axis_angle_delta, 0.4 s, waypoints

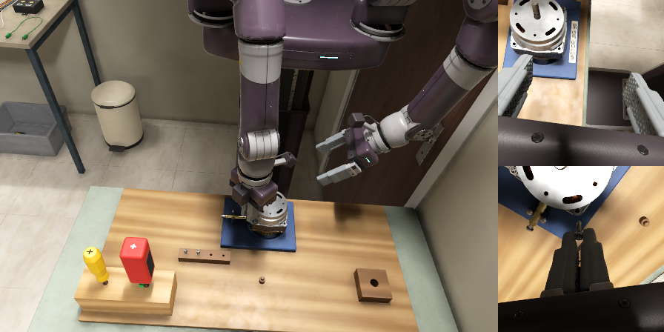R 404 -83 142, 0 0 -100, 71 70 0, 8. L 289 88 200, -6 -70 -71, -100 9 0, 94. Base. Camera 867 -122 800, -68 4 -73, -2 100 7

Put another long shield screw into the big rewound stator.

right position: -0.3 0.2 -0.5; gripper: 0.0
left position: 0.0 0.0 0.0
base: 0.0 0.0 0.0
